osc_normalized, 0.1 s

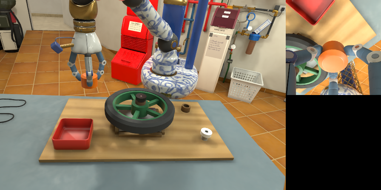R 581 -217 1014, -1 1 -100, -87 -49 0, 44, tips 0 -30 145, 25 15 146, -27 16 146. Camera 1090 33 1277, -86 -12 -49, -18 98 9

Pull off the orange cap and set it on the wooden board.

[0.010, -0.085, -0.106, -0.001, 0.003, -0.041, 0.59, 0.000, 0.000, 0.000, 0.000, 0.000, 0.000, 0.000, 0.000, 0.000]
